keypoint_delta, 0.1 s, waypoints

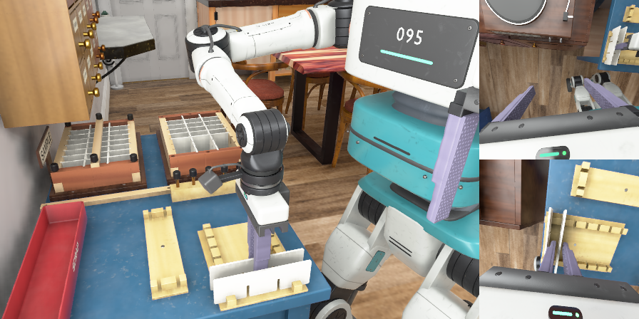R 33 481 508, 0 100 0, -28 0 96, 18. L 246 234 270, 0 100 0, -49 0 87, 128. Base. Camera 1263, 0 47 88, 100 0 0

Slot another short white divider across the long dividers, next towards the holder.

R500501501495501515505501481 L501500500 B500500500
